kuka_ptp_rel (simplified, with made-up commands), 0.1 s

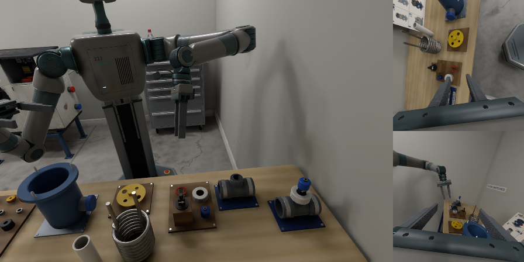R joints 4 29 42 138 -71 82 -31, 426 -286 292, 53 84 -7, 84 -52 14, 128. L joints 101 47 -97 125 -103 68 -15, 587 143 184, 37 -25 -90, -92 6 -39, 48. Torso joints 713. Base. Camera 1167 -31 568, -78 32 -53, 41 91 -5

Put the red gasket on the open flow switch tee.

L: PTP_REL {A1 -3.14, A2 0.18, A3 0.97, A4 -0.33, A5 -4.25, A6 -1.47, A7 7.89}
